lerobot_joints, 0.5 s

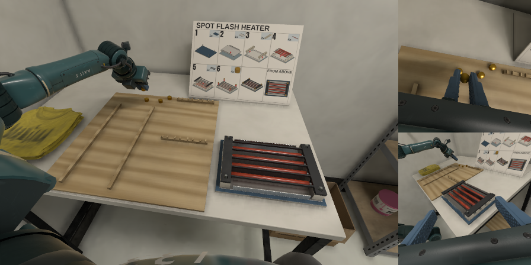R joints 17 33 17 109 -78 93 -47, 436 -244 196, 29 91 -31, 95 -30 0, 110. L joints 71 64 -73 71 -112 54 25, 616 517 88, 58 13 -81, 25 -97 1, 17. Torso joints 338. Base. Camera 104 36 471, 66 31 -68, 43 -90 0
{"right_j1.pos": 17.0, "right_j2.pos": 32.6, "right_j3.pos": 17.4, "right_j4.pos": 108.6, "right_j5.pos": -78.4, "right_j6.pos": 93.1, "right_j7.pos": -47.0, "right_grip.pos": 100, "left_j1.pos": 71.4, "left_j2.pos": 64.2, "left_j3.pos": -72.8, "left_j4.pos": 71.2, "left_j5.pos": -111.5, "left_j6.pos": 53.8, "left_j7.pos": 25.1, "left_grip.pos": 15, "t1.pos": 338.0, "forward.pos": 0.0, "left.pos": 0.0, "turn_left.pos": 0.0}

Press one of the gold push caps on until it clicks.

{"right_j1.pos": 17.1, "right_j2.pos": 32.7, "right_j3.pos": 17.4, "right_j4.pos": 108.6, "right_j5.pos": -78.3, "right_j6.pos": 93.1, "right_j7.pos": -46.9, "right_grip.pos": 100, "left_j1.pos": 72.9, "left_j2.pos": 62.1, "left_j3.pos": -75.7, "left_j4.pos": 85.2, "left_j5.pos": -110.9, "left_j6.pos": 54.6, "left_j7.pos": 23.8, "left_grip.pos": 0, "t1.pos": 337.0, "forward.pos": 0.0, "left.pos": 0.0, "turn_left.pos": 0.0}
